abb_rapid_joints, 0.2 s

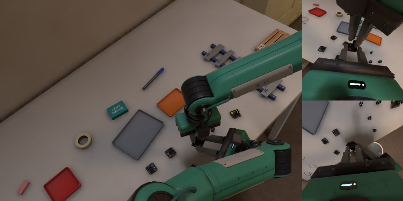R joints 113 18 -118 89 -66 70 85, 612 -46 139, -1 2 -100, -39 -92 -2, 17. L joints 101 -4 -117 102 -133 102 132, 592 -52 115, 83 33 -46, 37 -93 0, 31. Torso joints 564. Camera 360 204 870, 51 -26 -82, -62 -77 -13
T_ROB_R: MoveAbsJ [112.6,17.6,-118.2,89.4,-65.7,69.7,85.1], vmax, fine, tool0;
T_ROB_R: g_MoveTo 17.5;
T_ROB_L: MoveAbsJ [101.2,-4.5,-117.2,101.6,-133.1,101.7,132.3], vmax, fine, tool0;
T_ROB_L: g_MoveTo 30.8;
Set_torso [564.5];

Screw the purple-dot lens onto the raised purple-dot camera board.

T_ROB_R: MoveAbsJ [109.8,18.5,-114.2,89.0,-69.0,73.1,55.3], vmax, fine, tool0;
T_ROB_L: g_MoveTo 20.9;
